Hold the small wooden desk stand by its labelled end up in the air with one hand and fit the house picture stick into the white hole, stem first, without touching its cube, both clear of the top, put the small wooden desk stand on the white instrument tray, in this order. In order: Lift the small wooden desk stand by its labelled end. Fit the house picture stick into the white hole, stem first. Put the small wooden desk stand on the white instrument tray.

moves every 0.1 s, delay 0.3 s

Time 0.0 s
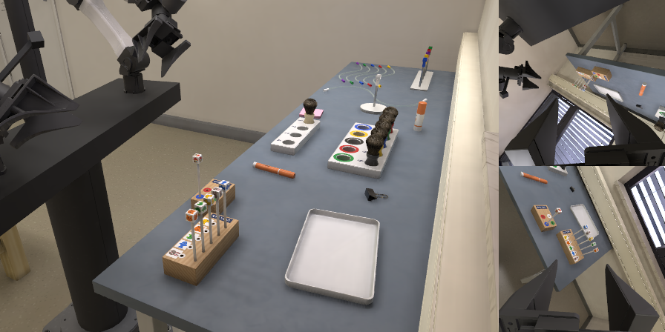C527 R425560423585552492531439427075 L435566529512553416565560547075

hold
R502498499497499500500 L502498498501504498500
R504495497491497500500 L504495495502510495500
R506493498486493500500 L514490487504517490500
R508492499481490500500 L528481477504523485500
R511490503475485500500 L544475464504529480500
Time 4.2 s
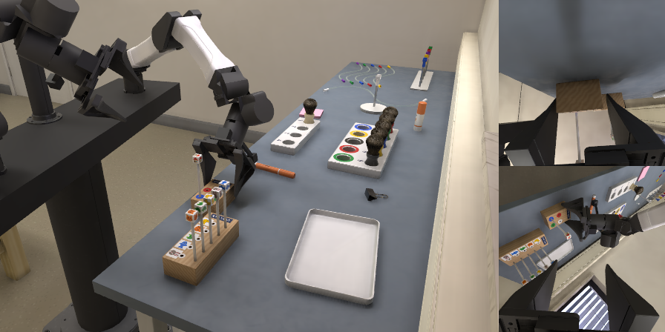C527 R444560444579557524533428562075 L483620455468565431589496455075

L502508497501499499460
L502508497501499499490
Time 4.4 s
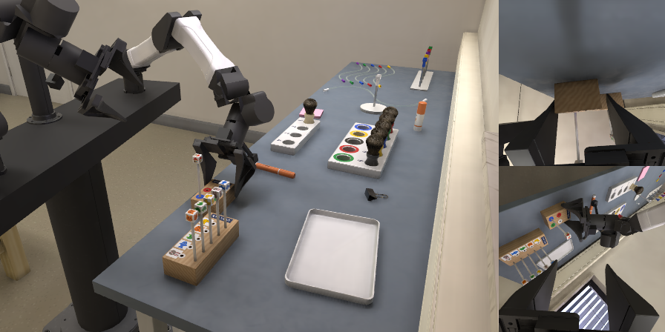C527 R444560444579557524533428562075 L483620455468565431589495455067

L502508497501499499490
L502508497501499499490
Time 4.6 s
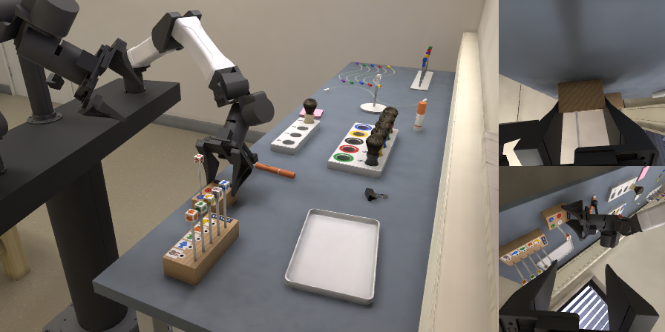C527 R444560444579557524533428562075 L483620455468565431589495455060

hold
hold
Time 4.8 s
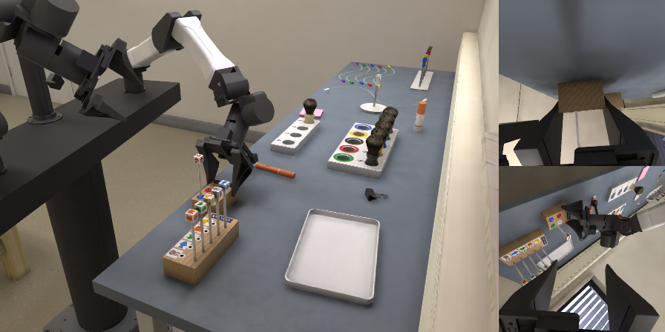C527 R444560444579557524533428562075 L483620455468565431589496455060

hold
hold
R510492498493496495500 L503492495499497499500
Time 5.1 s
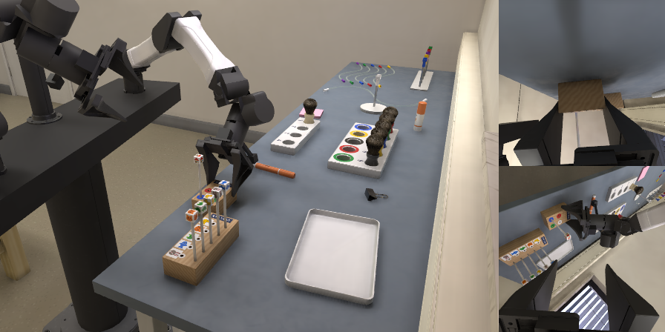C527 R444560444579557524533428562075 L483620455468565431589496455060

R513493499487492493500 L505475493497495498500
R518493502480485490500 L506458492496491498500
R524493507473479487500 L508441494495488497500
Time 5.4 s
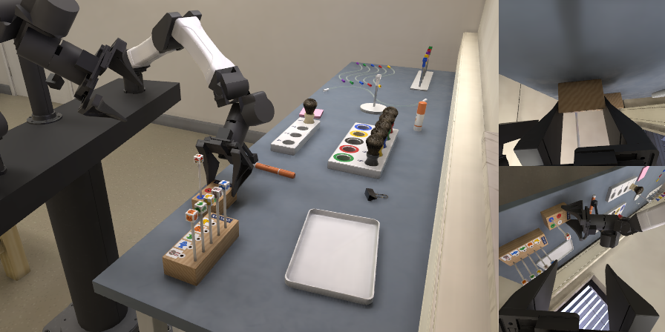C527 R444560444579557524533428562075 L483620455468565431589496455060

R531493515467472484500 L512423503493484496500
R538494522462465481500 L516406510490481494500
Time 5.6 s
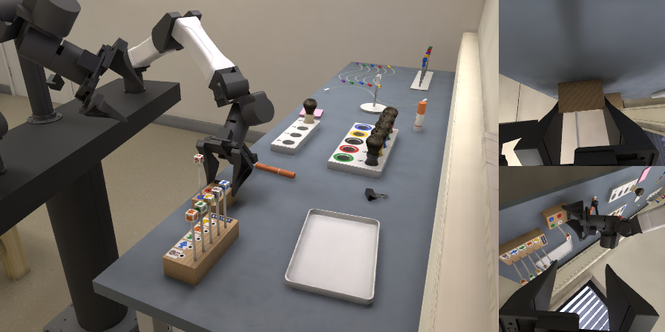C527 R445561444578557525530431566075 L483619455469565430590496457060

R543497531458461478500 L513403524489479493500
R546501537457458476500 L506410539490477494500
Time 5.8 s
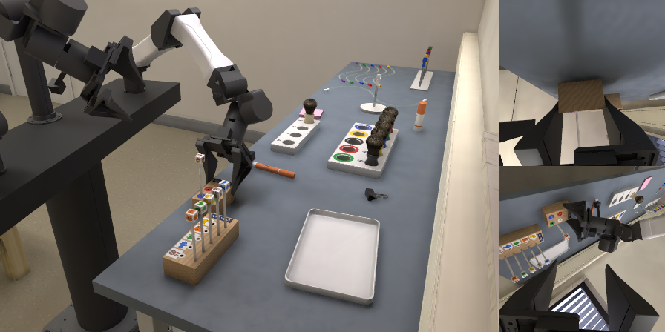C527 R447561446578557527520437575075 L482617457472566430592499461060

R546505544458457475500 L500424555492476496500
R543509547460458475500 L495440567495476498500
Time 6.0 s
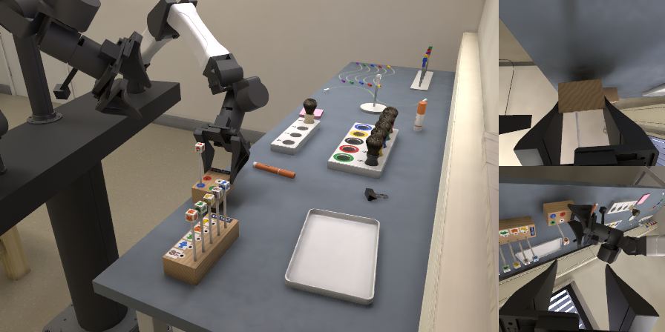C527 R451561450576557531504448585075 L482607460478565428595497468060

R538510546466463477500 L491453569496478499500
R532510542471468480500 L490459563496480499500
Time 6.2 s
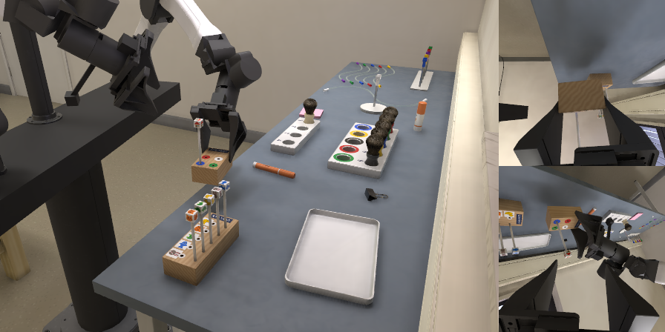C527 R456563457574556536483463591075 L481597467485564424597495477060

R525506534478476483500 L492463549495484498500
R520502525484483486500 L497465534494488496500
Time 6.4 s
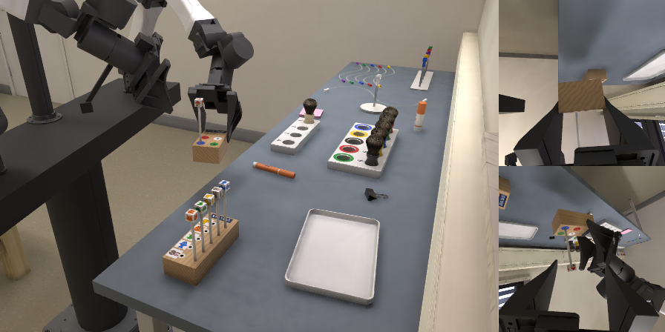C527 R460566464571557542464478591075 L479592478492564424599497487060

R517498515490489489500 L502470518
hold
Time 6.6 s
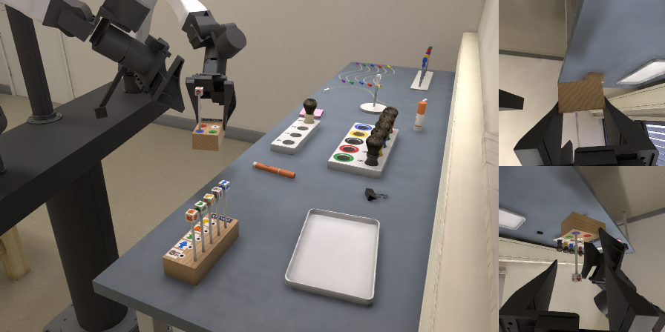C527 R462569469568558545451490587075 L476589487497565424600499494060

hold
hold
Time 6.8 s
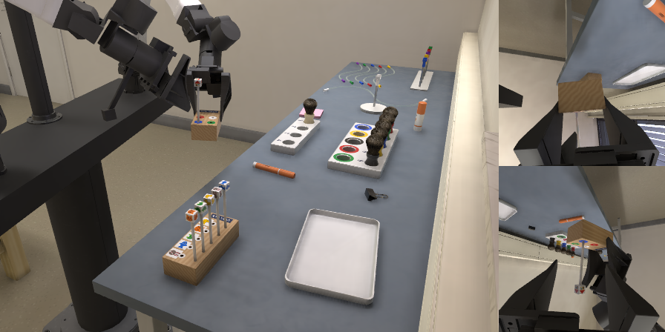C527 R463570472567558546445497583075 L475586492500565424600499499060

R516488510506499490460 L506487495495499496500
R519487518512500485460 L505488493496501497500
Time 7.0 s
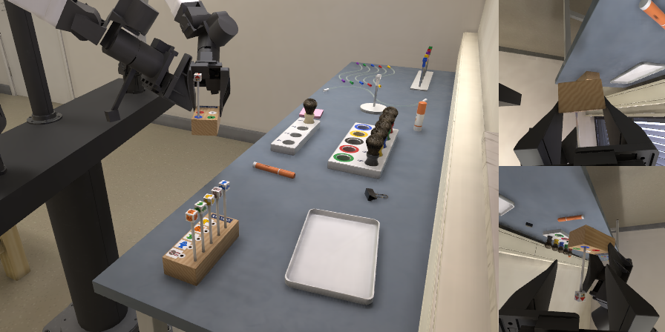C527 R463571472567558547443499582075 L475585492501564423600498500060

R519496522516501483463 L505488492
R515509524518501484500
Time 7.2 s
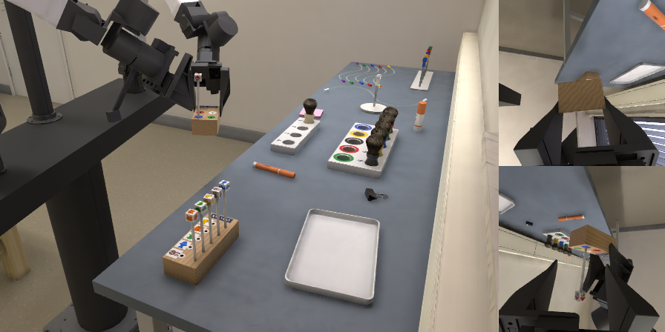C527 R464570473568557547443500582071 L475586492501564423600498500060

R516516524515501488500
R523512522512502489500
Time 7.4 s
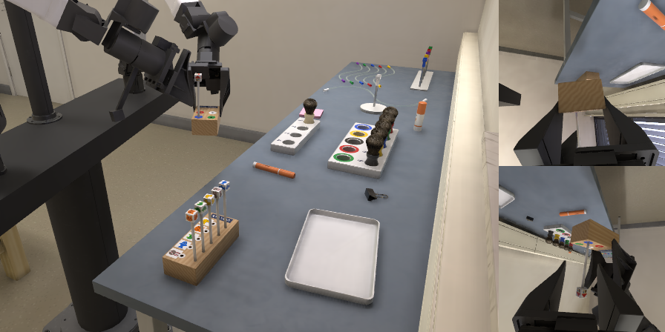C527 R467567474572549549444501583034 L475586492501564423600498500060

R527500521
R527491518
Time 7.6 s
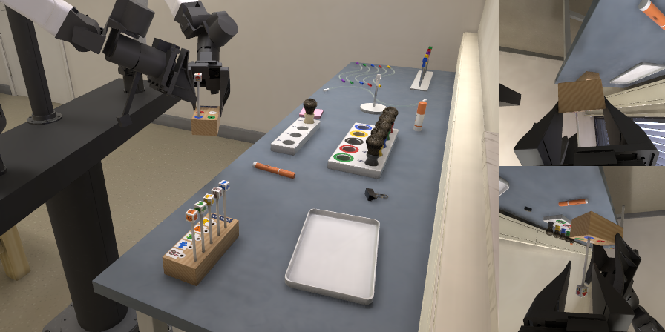C527 R468571476574544551444498583034 L475586492501564423600498500060

hold
R516490509
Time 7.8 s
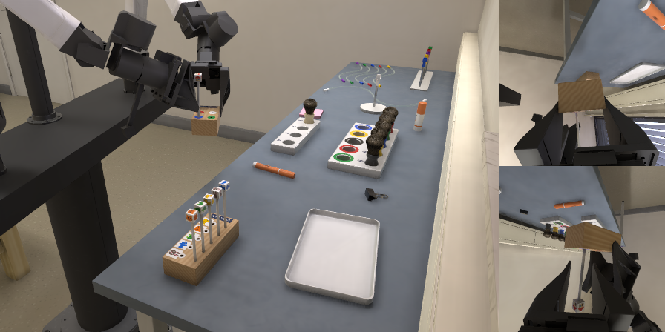C527 R470574479575540552444496583034 L475586492501564423600498500060

R513489506
hold
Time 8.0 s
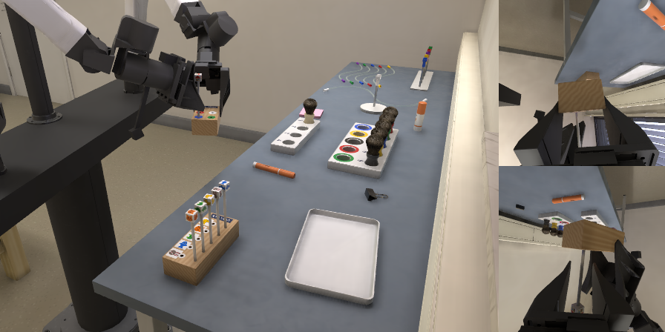C527 R472574480576537553444496583034 L475586492501564423600498500060

R508491504502501497496
R503496503501500499500
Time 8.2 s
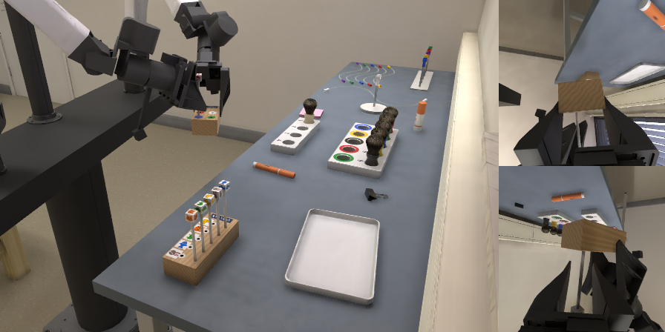C527 R473574481577536553445497583034 L475586492501564423600498500060

R499499501500499500496
R498500501
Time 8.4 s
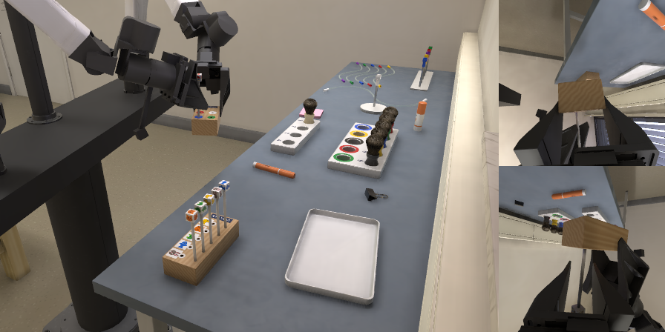C527 R473573481577535553445497583030 L475586492501564423600498500060

R498500501500499500496
hold
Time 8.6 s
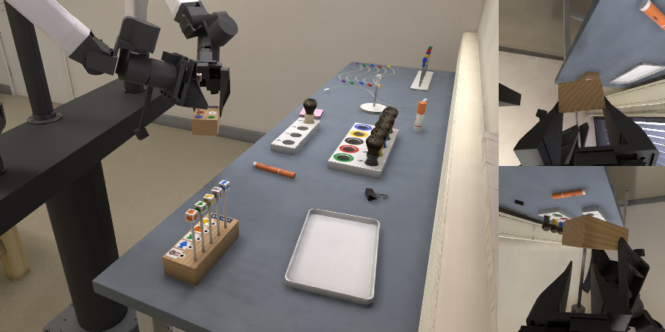C527 R473573481577535553445497583026 L475586492501564423600498500060

R498500501500499501496
hold
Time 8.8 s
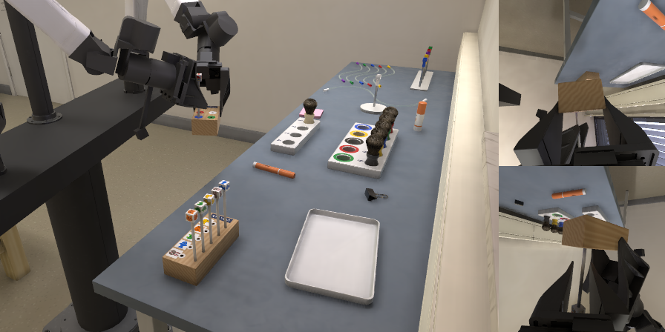C527 R473573481577535553445497583022 L475586492501564423600498500060

R498500501500499501496
hold
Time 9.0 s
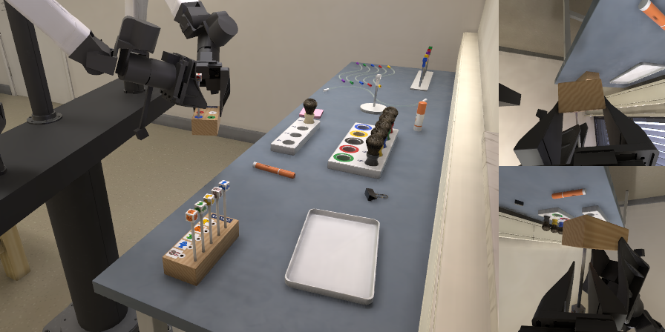C527 R473573481577535553445497583018 L475586492501564423600498500060

R498500501500499500496
hold
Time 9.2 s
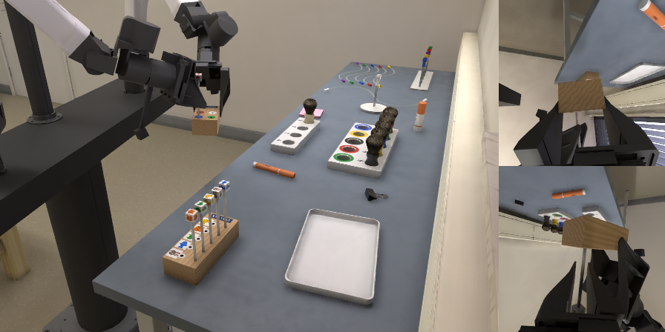C527 R473573481577535553445497583014 L475586492501564423600498500060

R498500501500499500497
hold
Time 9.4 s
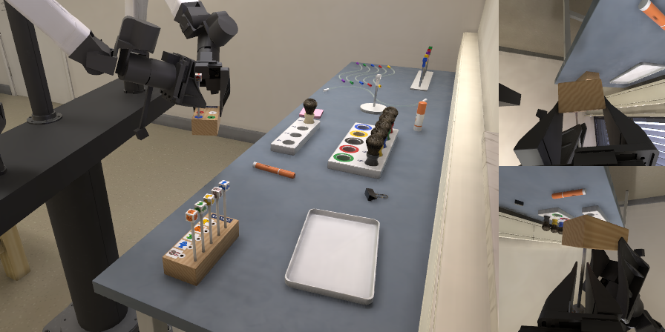C527 R473573481577535553445497583010 L475586492501564423600498500060

R498500501500499500497
hold
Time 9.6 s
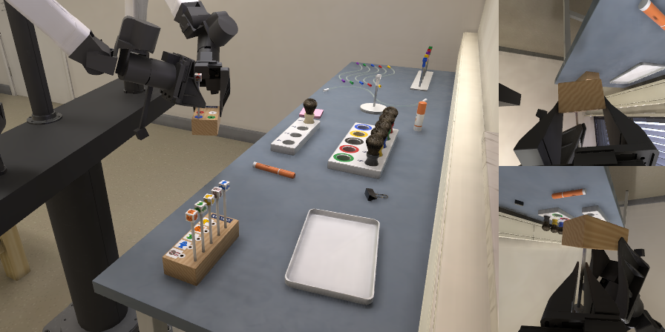C527 R473573481577535553445497583005 L475586492501564423600498500060

hold
R502486501500499498506 L504493496497501498500
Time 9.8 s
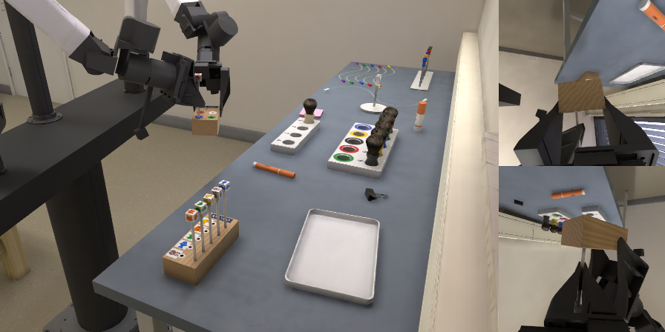C527 R473573481577535553444497583004 L475586492501564423600498500060

R505472501501499496500 L502497498499500499500
R507461501501499494500 L501500500500500499500
R508451501502499492500 L500502501501500500500
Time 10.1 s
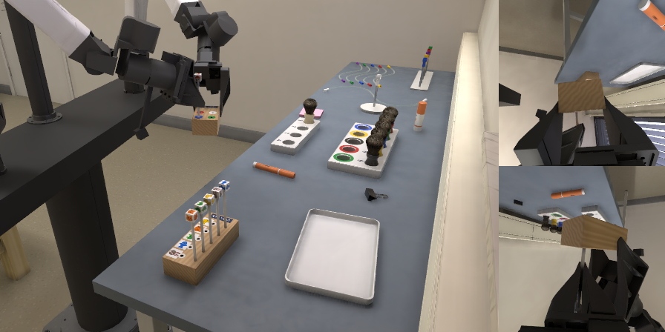C527 R473573481577535553444497583004 L475586492501564423600498500060

R509447501502498491500
R508451501502498491500 L500502501
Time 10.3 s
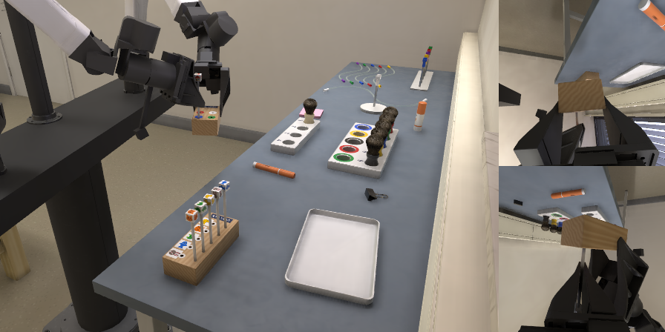C527 R473573481577535553444497583004 L475586492501564423600498500060

R507461500
hold
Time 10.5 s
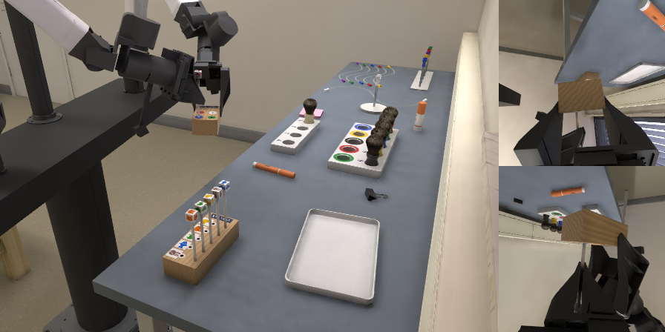C527 R474569481578534553444497583004 L475586492502565424600498500060

hold
hold
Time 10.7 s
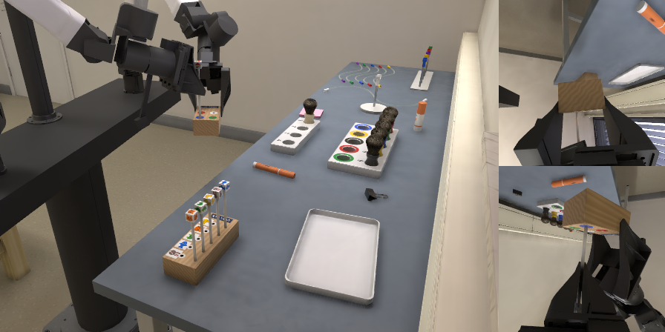C527 R475564481578531554444498583004 L475586493502565424600498501060

R503497504500500502500 L502495496498501499500
R505503508501501505500 L504490493496501497500
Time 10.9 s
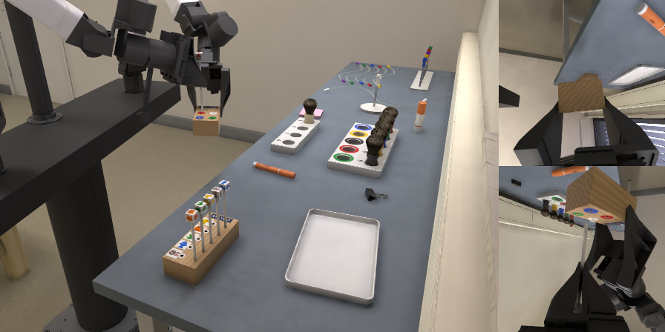C527 R476560481579528554444499583004 L475586493502566424600498501060

R511504514501501506500 L505489493
R518504520
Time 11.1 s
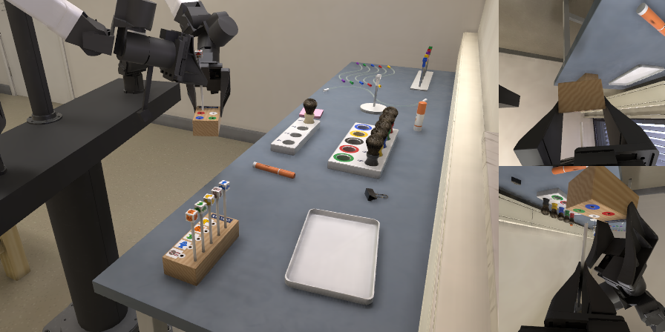C527 R475561481579529554444499583004 L475586493502566425600498501060

R521504523502501503500 L505489493
R521501525502501500500
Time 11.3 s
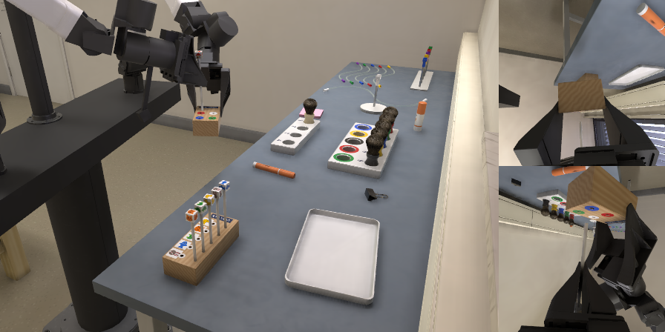C527 R475560482578530554443498582004 L475586493502566425600498501060

R518499521502501499500
R515497517502501498500
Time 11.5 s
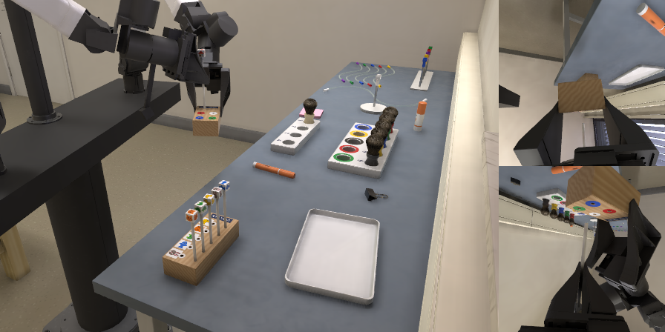C527 R478560484578530555444497583004 L475586493502566424600498501060

hold
hold
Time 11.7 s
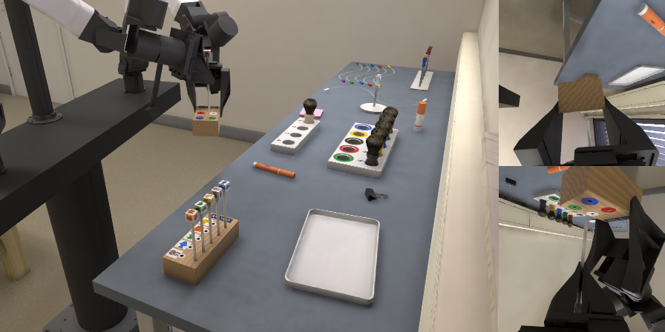C527 R479562486578531555443496582004 L475586493502565424600498501060

hold
hold
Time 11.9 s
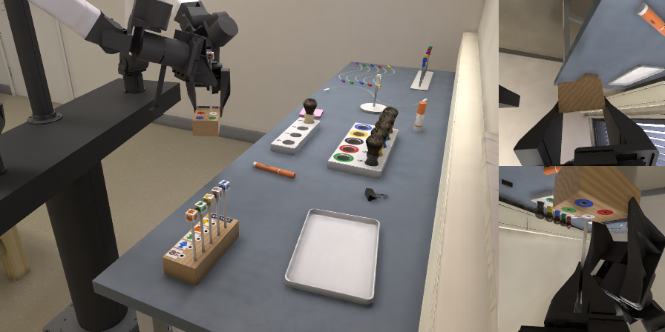C527 R481563489577532555443496582004 L475586493502565424600498501060

R506498505501499499500
R505503506500497501500
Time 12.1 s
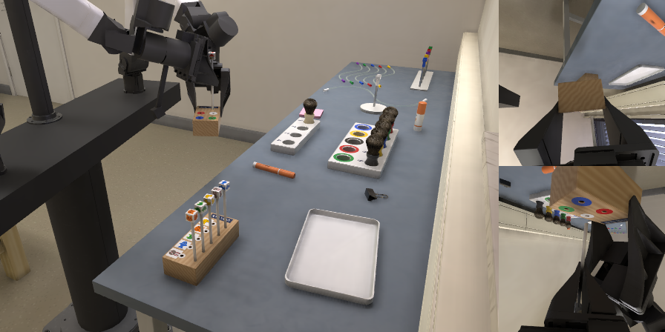C527 R481563489577532555443496582004 L475586493502565424600498501060

R504508506500497502500
R504511505500497503500 L505489492
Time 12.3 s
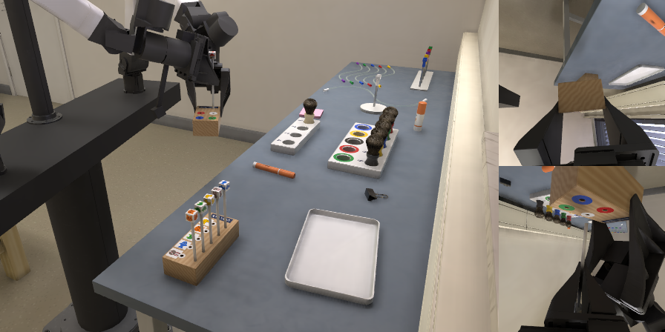C527 R481563489578531555443496582004 L475586493502565424600498501060

R501514504499498504500 L506486490494501496500
R498517502498498505500 L508482488493502495500
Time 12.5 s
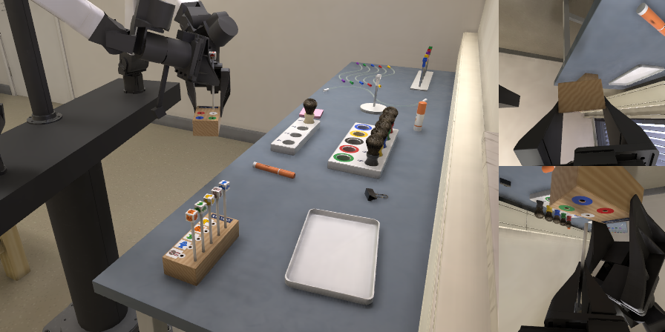C527 R482563490577532555443496582004 L475586493502565424600498501060

R496519501498499507500 L510477486491502493500
R493523500497499508500 L511473484490502492500
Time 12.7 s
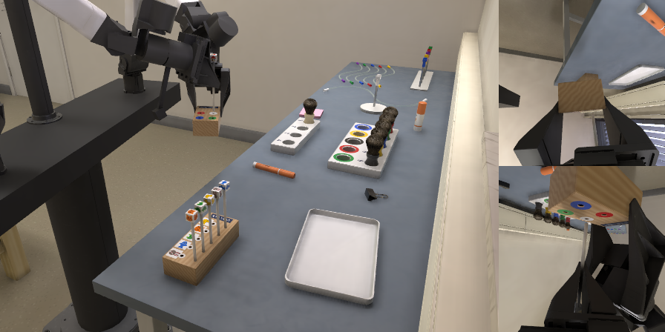C527 R482565490576533556443495582004 L475586493502565424600498501060

R493524500497499509500 L511472483
hold
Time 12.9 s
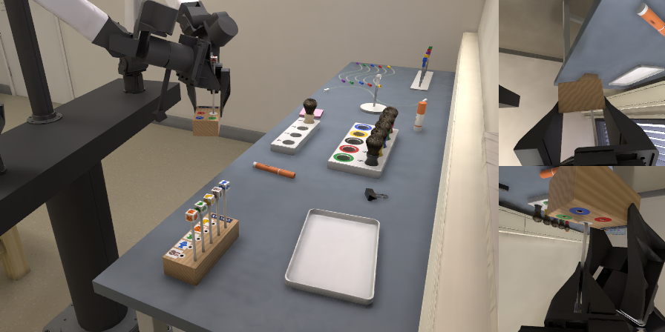C527 R482566490576534555443495582004 L475586493502565424600498501060

R493524499
hold
R493522499497499508500 L511474484
R494515496497501505500 L509480488492502494500
R494508493498502502500 L507486492495501496500
R494506492 L507488493
R494507492497503502500 L507487493
R492511492497502504500 L508484491494501495500
R490516492496502505500 L509481489493501494500
R488520493496501507500 L511476486491502493500
R485523493496501509500 L512472483490502492500
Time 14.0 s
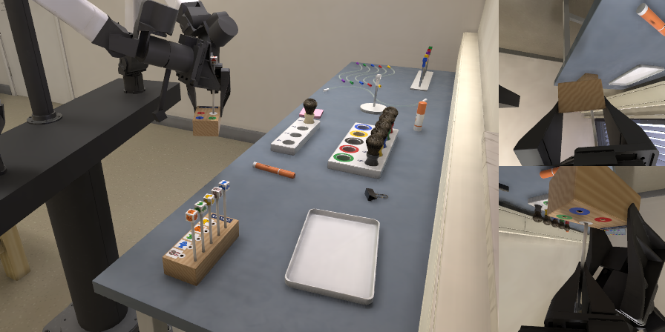C527 R482566489576534555443495582004 L475586493502565424600498501060

R485523494 L512471483490502491500
R486522494 L513472483490502491500
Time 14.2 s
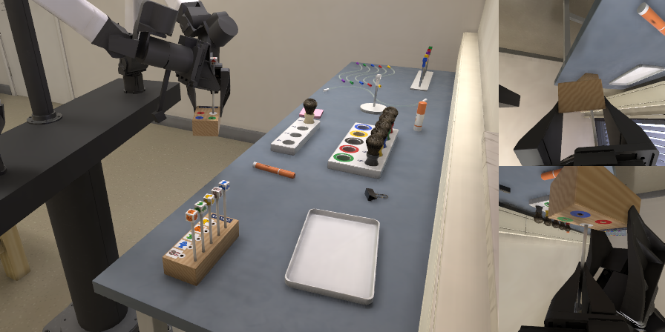C527 R482566489576534555443495582004 L475586493502565424600498501060

hold
hold
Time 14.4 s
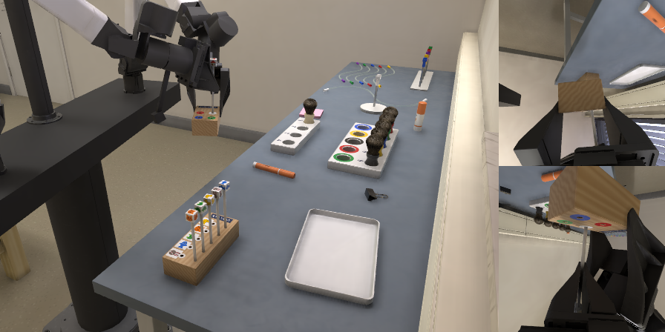C527 R481567489576535554444495582004 L475586493501565424600498500060

R490523496497500506509
R492527497
